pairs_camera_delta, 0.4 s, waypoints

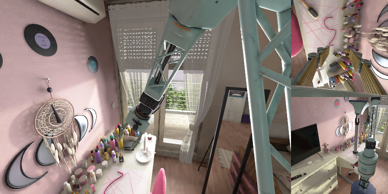R -115 272 638, -42 78 46, -84 -53 14, 74. Base. Camera 978, 0 -94 -34

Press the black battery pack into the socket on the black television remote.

position x=+1 y=+0 z=+0 rotation rx=+0.0 ry=-0.3 rz=+0.3 | base forward=-38 left=+6 turn_left=+11.1
